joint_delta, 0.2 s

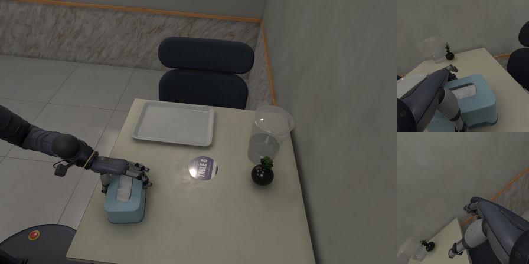R joints 15 17 -7 139 14 -71 92, 532 -148 276, 61 75 -26, 77 -63 0, 96, tips 15 -12 123, 21 106 124, 4 106 125, -13 107 122, -28 104 102. L joints -9 25 -10 135 6 -64 49, 464 183 61, 36 -35 -87, -92 -27 -28, 96, tips -5 18 115, 21 -127 109, 3 -104 123, -14 -106 119, -30 -122 86. Torso joints 612. Camera 695 -184 764, -4 68 -73, 99 11 4

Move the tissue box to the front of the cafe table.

L502500500501501496500500t503507498i500498498m500493499r500494499l500499499
